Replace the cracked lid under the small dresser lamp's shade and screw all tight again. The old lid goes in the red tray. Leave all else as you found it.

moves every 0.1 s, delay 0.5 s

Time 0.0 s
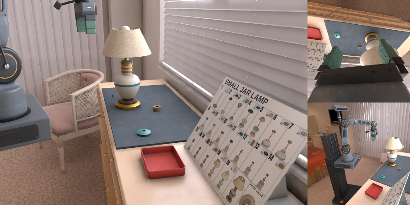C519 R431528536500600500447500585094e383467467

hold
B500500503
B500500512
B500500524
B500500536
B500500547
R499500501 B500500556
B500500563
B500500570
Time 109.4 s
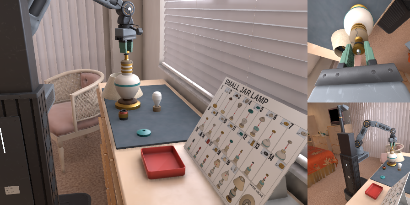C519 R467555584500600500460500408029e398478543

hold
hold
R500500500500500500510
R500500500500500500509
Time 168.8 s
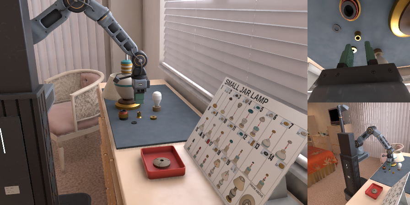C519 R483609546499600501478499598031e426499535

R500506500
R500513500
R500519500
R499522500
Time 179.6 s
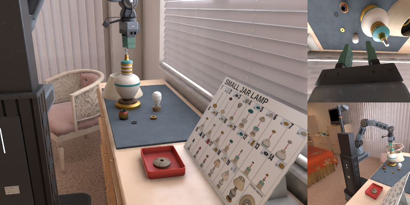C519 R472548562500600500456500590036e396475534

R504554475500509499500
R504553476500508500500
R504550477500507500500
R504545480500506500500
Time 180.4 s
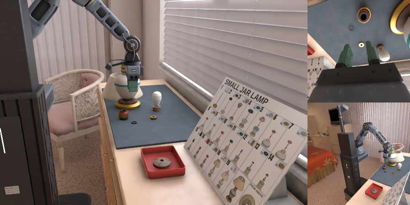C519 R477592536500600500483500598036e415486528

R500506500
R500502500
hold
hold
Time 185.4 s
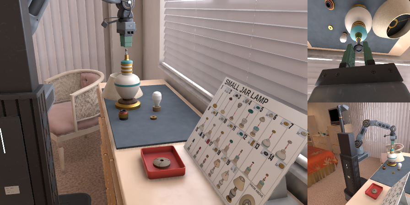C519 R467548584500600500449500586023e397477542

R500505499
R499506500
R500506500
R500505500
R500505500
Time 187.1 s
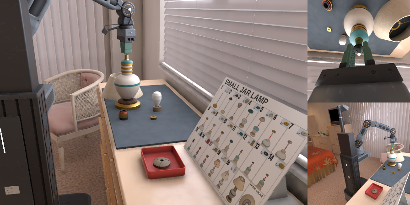C519 R467556584500600500449500586023e399478543

hold
R500499500
hold
hold
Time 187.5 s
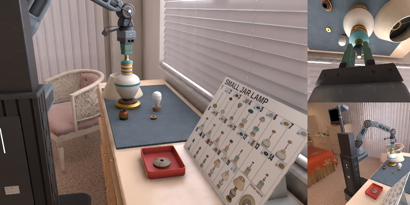C519 R467558584500600501449500586024e399478543

hold
R500500500500500500513
hold
hold
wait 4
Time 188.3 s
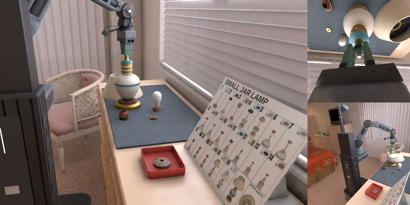C519 R467558584500600500449500586023e399478543

hold
R500493500
R500485500
R500480500
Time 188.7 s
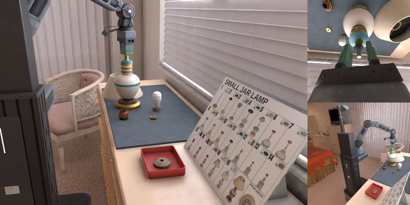C519 R467558584500600500449500586036e399478543

R500479499500500500504
R502481497
R506484492
R513488482500501500500
R520490472500503500500
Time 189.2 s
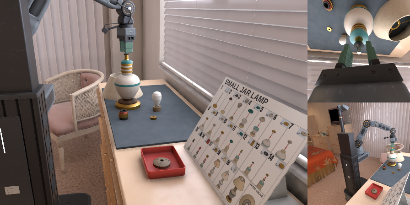C519 R467552584500600500449500586036e398477542

R525500465500504500500
R528513463500505500500
R528529464499507500500
R527540466499508500500
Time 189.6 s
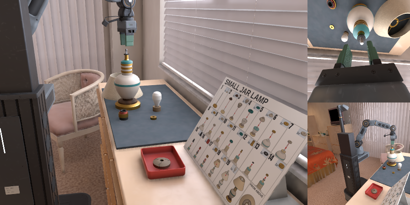C519 R470545580500600500449500586040e397476540

R524548471500508500500
R521552475500508500500
R518555479500509499500
R517556481500509499500
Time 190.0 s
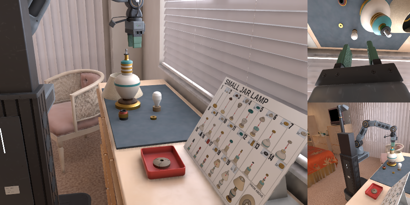C519 R480548566500600501455500589040e402478537

R516556482500508500500
R516556483500508500500
R515554484500507499500
R513550486499505499500
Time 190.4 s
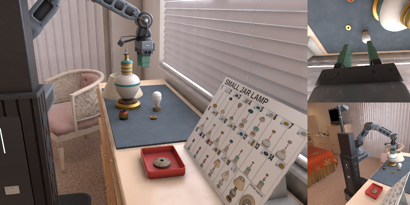C519 R491572552500600500468500595040e416487534

R509542489499504499500
R505534494
R502524498500501499500
R501516500
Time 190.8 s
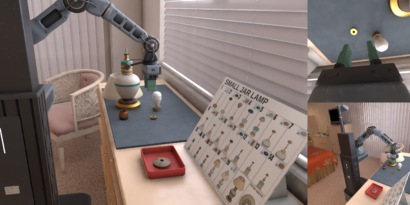C519 R497596545499600501479499598040e428500533

R500507500
hold
R500500500
hold
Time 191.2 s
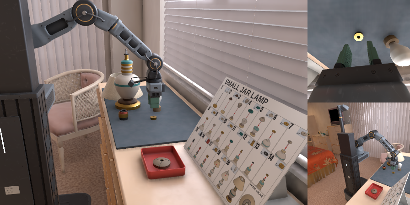C519 R500611541500600500483500598040e434510532

R500501501
R500506501
R500512500
R499519500
R499523500
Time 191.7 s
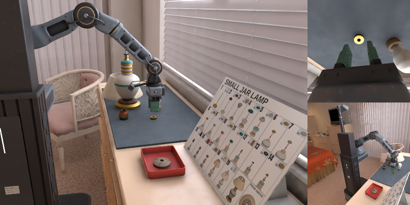C519 R500613541500600500483500599040e434511532

R500520500
R500513500
R499506500
R500502500
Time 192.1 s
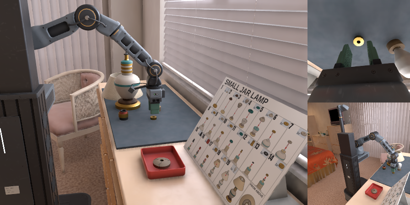C519 R500618541500600500483500599040e435514532

hold
R500500500500500500479
hold
hold
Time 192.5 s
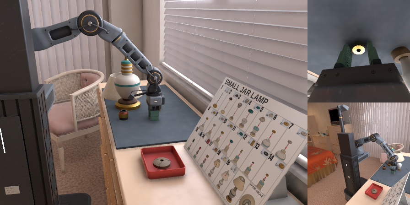C519 R500624541500600500483500599040e437518533

hold
hold
hold
hold
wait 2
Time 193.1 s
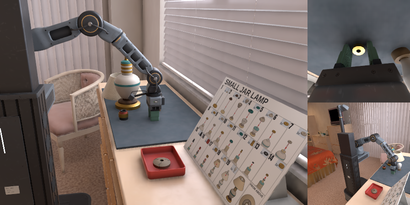C519 R500624542500600500483500599037e437519533

hold
R500493500
R500485500500499500500
R499473501500493500500
R497464504500485501500
R493455509500473501500
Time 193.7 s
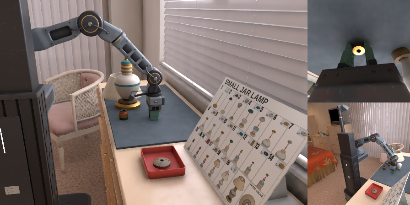C519 R500624542500600500483500599029e437519533

R488449514500463500500
R486448517500456500500
R486451517500452501500
R488453516500449501500
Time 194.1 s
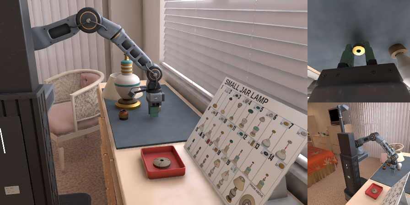C519 R500616542501600500476500597029e434511533

R489456514500449500500
R491457512500449500500
R492459511500450501500
R492459511500449501500
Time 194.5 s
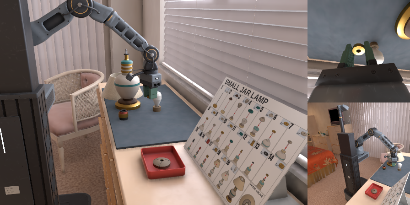C519 R495595548501600500427500568029e424497535

R491460512500450500500
R490460514500450500500
R488460516500449500500
R484463520500449500500
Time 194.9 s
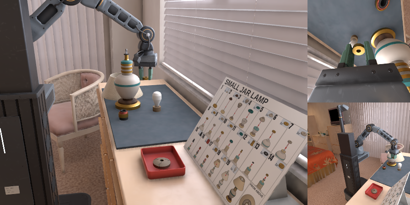C519 R491576554500600500400500499029e416488535

R480467525500450501500
R475474531500453501500
R473483534501457500500
R474493532501466500500
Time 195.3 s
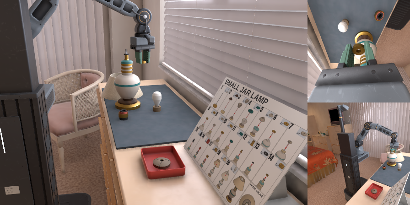C519 R486558559500600500429500430029e408482536

R477501528500475500500
R482506522500483501500
R488507515500489501500
R494508508
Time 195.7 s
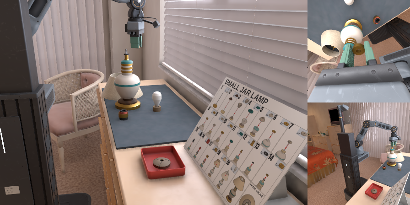C519 R477545571500600500494500400029e400477539

R498507503
R500504500500500500500
hold
R500500500
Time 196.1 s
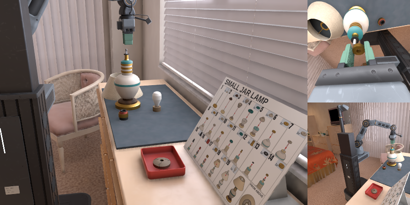C519 R468546582500600500528500404029e397476541

hold
R500500500
R500502500
R499504499
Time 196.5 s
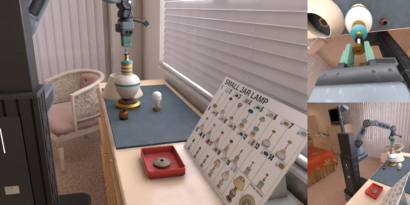C519 R467548584500600500531500405029e397477542

R499505499
R500505500
R500506500
R500505500
R500505500
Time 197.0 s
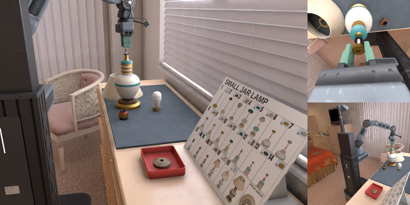C519 R467549584500600500531500405029e397477542

R500505500
R500505500
R500505500
R500506500
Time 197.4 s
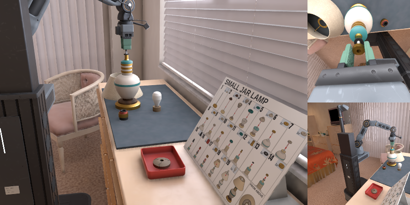C519 R467551584500600500531500405029e398477542

R500506500
R500505500
R500504500
R500505500
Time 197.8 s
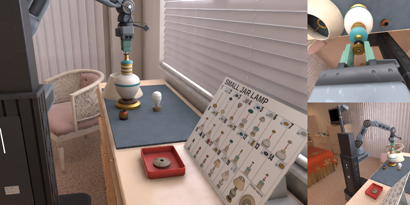C519 R467554584500600500531500405029e398477542

R500500500
hold
hold
hold
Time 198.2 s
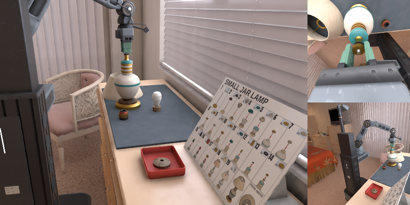C519 R467555584500600500531500405029e399478543

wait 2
R500500500500525499500
R500500500500550499500
R500500500500559500500
R500500500500559500500
R500500500500560500500
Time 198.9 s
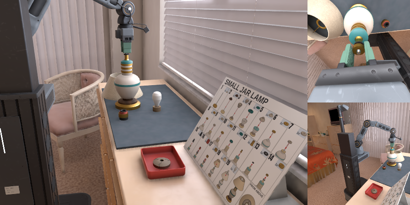C519 R467555584500600500531500405029e399478543

R500500499500560500500
R500500499500559500500
R500500499500560500500
R500500499500560500500
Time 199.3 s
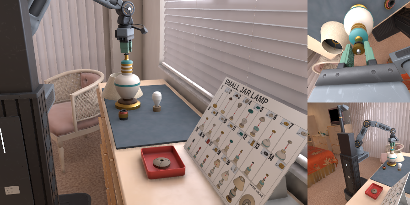C519 R467555584500600500452500412029e398478543

R500500499500560500500
R500500499500561500500
R500500499500560500500
R499500499500560500500
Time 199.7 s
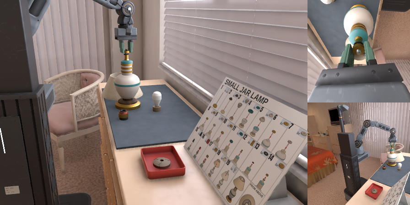C519 R467555584500600500402500482029e398478543

R499500499500560500500
R499500499500560500500
R499500499500561500500
R499500499500560501500
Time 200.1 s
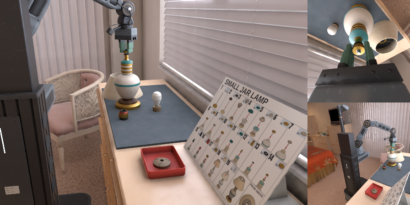C519 R467555584500600500425500566029e398478543

R499500500500560501500
R499500500500560500500
R499500500500560500500
R499500500500560500500
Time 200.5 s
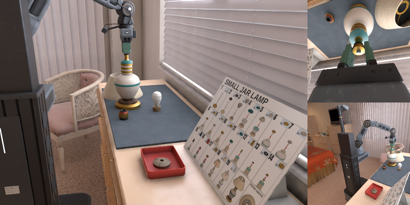C519 R467555584501600500505500600029e398478543

R499500500500560500500
R500500500500559500500
R500500500500560500500
R500500500500560500500
